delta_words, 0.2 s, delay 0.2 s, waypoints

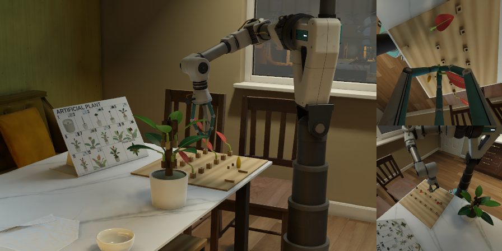R 78 537 2197, 12 99 7, -22 -4 97, 2, tips 0 -8 199, 5 3 199, -8 5 199. Base. Camera 698, 0 22 98, 100 -1 0

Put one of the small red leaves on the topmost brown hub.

R left 10 up 32 near 24 cw 12 tipleft 1 close 2t500507498i493497497m510492495 B500501500
